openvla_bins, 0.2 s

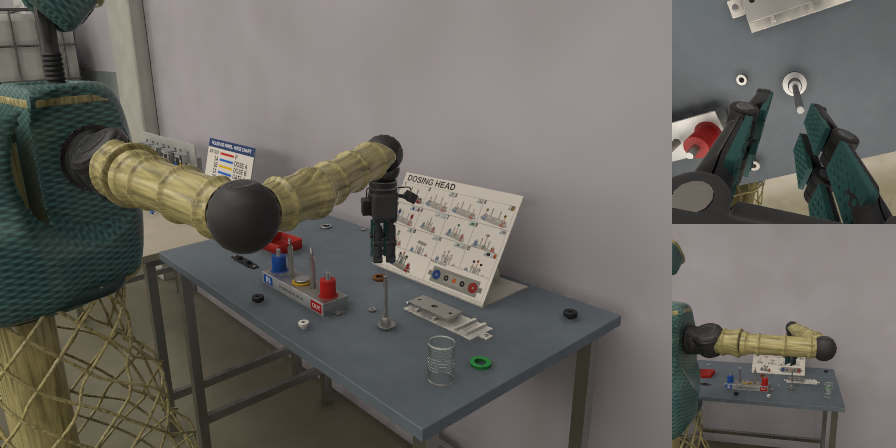R 109 65 1380, 2 95 30, 8 30 -95, 32. Base. Camera 668, -4 -95 -30

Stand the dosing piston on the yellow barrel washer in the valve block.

140 137 119 129 123 126 73 128 128 128
